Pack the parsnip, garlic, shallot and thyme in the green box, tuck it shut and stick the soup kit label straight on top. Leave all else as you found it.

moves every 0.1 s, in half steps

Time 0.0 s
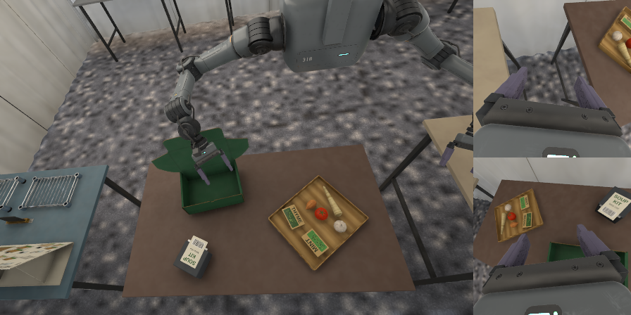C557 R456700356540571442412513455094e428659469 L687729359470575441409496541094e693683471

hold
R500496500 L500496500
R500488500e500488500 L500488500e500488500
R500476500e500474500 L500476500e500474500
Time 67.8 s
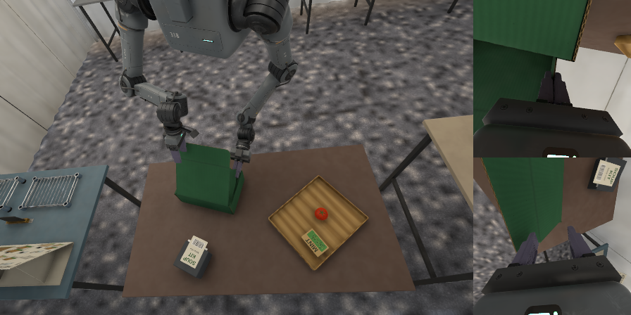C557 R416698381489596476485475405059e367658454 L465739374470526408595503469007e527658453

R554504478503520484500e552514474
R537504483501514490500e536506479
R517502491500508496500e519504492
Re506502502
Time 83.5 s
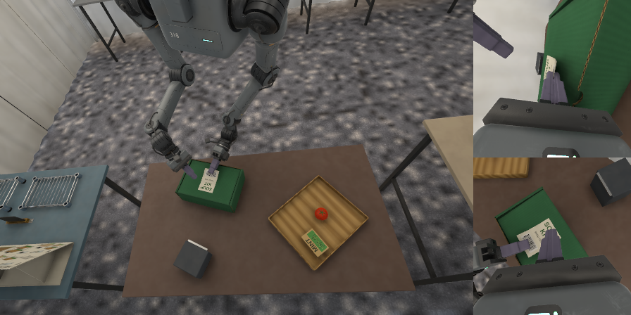C557 R421726370544580459434497425000e416666473 L433746385453530417510595528000e509660453

R508514497
R516530495
R525548492500502500500
R531560489
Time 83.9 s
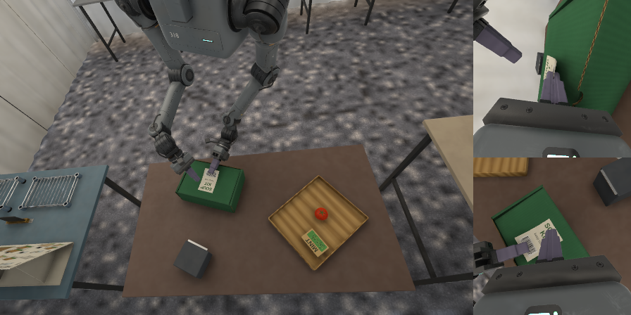C557 R425732369544580459434497425000e415666473 L434746385453530417510595528000e509660453

R531562491
R527556492
R518544495
R510530497
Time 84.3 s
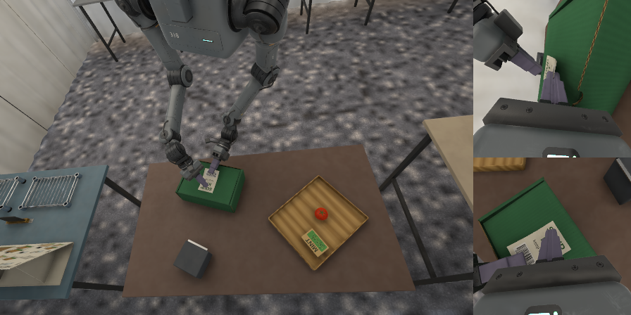C557 R430744367544580458434497425000e414666470 L434746385453530417510595528000e509660453

R504524498
R502520500
R500512500
hold
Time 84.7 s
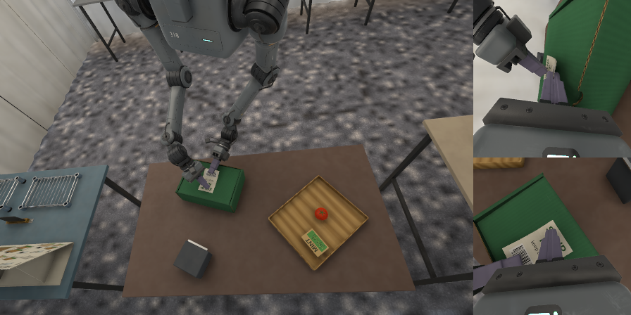C557 R431747367544579458434497425000e413666469 L434746385453529417509595528000e509660453

hold
hold
L500498500500500500513
hold
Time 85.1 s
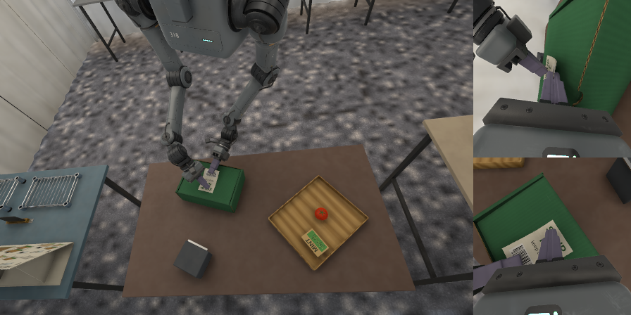C557 R431747367544579458434497425000e413666469 L434746385453529417509595529000e509660453

L500498500
L502496504
L509494515
R500508502502502500528 L519494533
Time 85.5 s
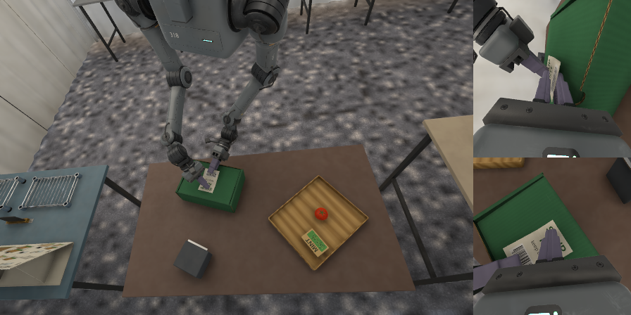C557 R431747367544579458434497425000e413666469 L434746386453529417509595528013e510660454

R503496508 L528488550
R508486519500500500500e504502526 L528482550e532484530
R513484537498500500500e508500546 L531474556e539480533
R514492551496500502500 L533468558
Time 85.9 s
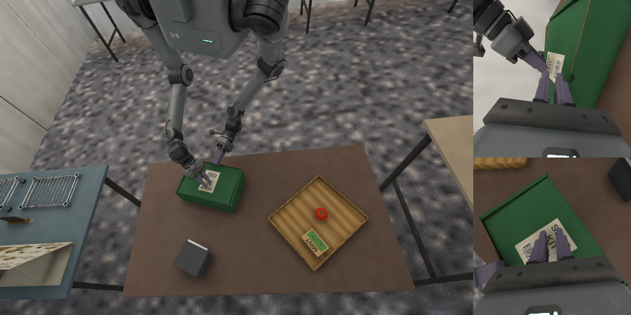C557 R432745371544579458434497425026e414667474 L440742397453530417510595529013e517656461

R518500549 L528470550
R513506539498500500500 L521478534
R506514520 L507486515
R501520510
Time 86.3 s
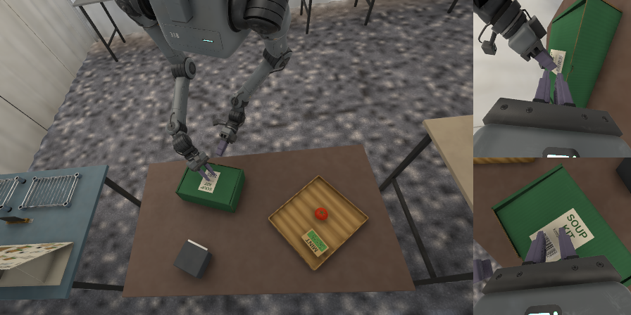C557 R435746379543579457434496425028e416666483 L445737405453530417510595529013e523652467

R500514502 L500500500
hold
R500506500506500500500
R500506500510500497500
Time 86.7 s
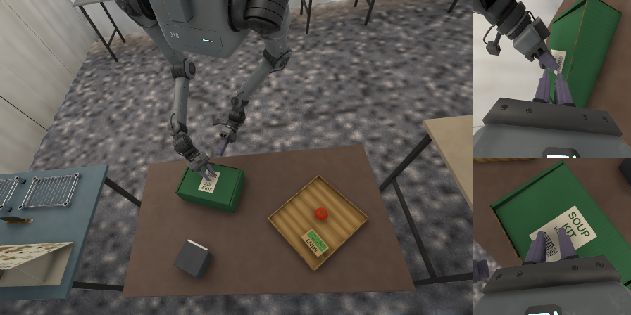C557 R435748380544579458434497425028e416666482 L445737405453530417509595529013e523651467

hold
hold
hold
R500490500 L502492504500500500540
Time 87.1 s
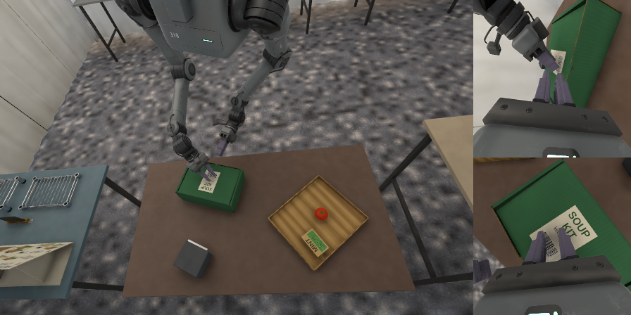C557 R435748379545580460434499425028e416666481 L445737405453529417509595528013e523652467

R500470502502500500540 L505484508500500500540
R498446502502500500540e509496517 L507476513500500500540
R493428507500500500540 L507472513500500500540
R489418511500500500540 L507472513500500500540
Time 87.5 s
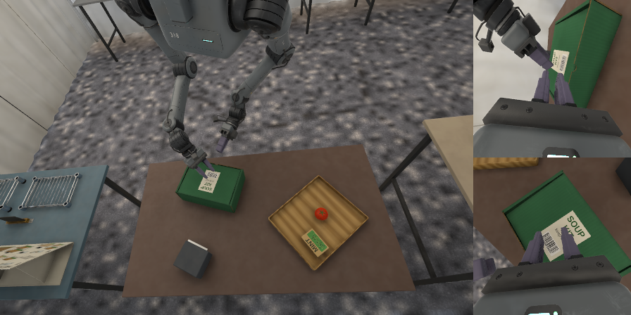C557 R434737380544580460434500425043e419665484 L446732407453530417509595529023e527649470

R487414513500500500540 L507472513500500500537
R485416511500500500536e520494502 L507476511
R485424511e502500496 L507480509
R487440507e499502490 L502488504
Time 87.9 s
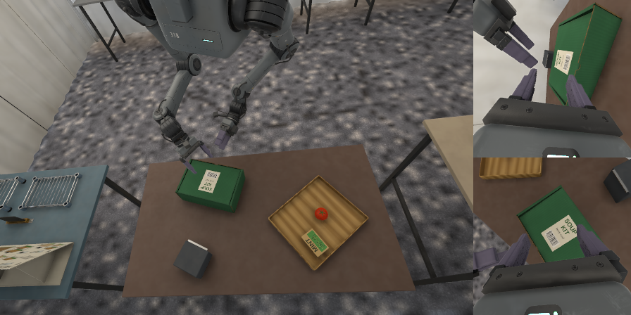C557 R431719383544580460433499425094e423664486 L448727410453530417509595529060e531646472

R492458505e507500485
R498480502
R500494502
hold
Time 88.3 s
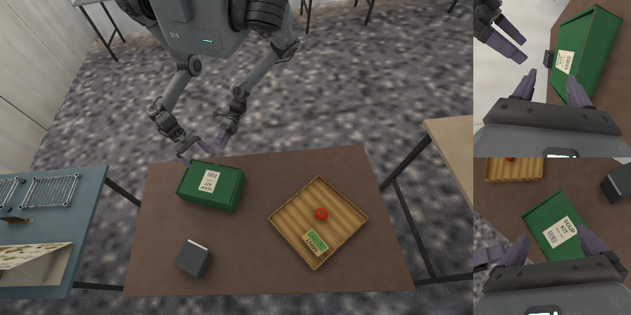C557 R430713384544580460433500425094e424664485 L448726410453530417509595529060e531645472

hold
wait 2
R500500498
R502500498
hold
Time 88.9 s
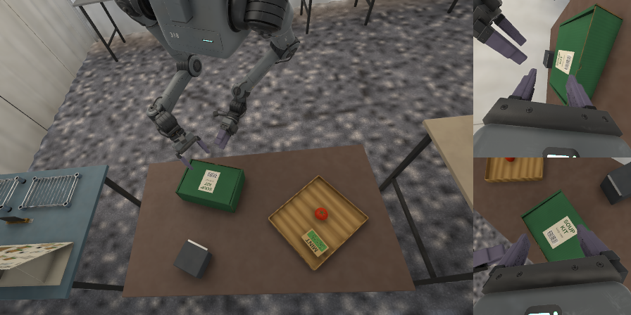C557 R430713384544580460434500425094e424664484 L448726410453530417509595529060e531645472

hold
hold
hold
hold
